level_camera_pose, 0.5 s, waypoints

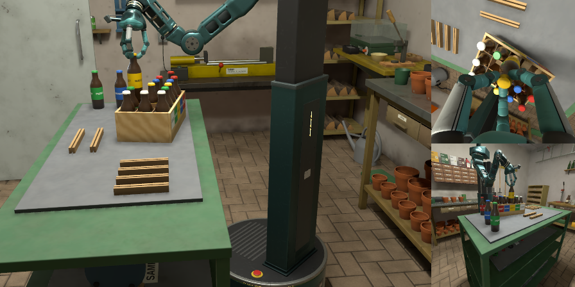R -306 268 1611, -3 96 -29, 11 29 95, 19, tips 0 -15 151, 16 10 152, -17 10 152. Base. Camera 1422, 0 36 93, 100 1 0
R424567653497596471511529595019t500500500i500500500m500500500 B500500500

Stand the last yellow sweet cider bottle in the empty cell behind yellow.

R424574653497596473511527596004t500521488i471484479m529486480
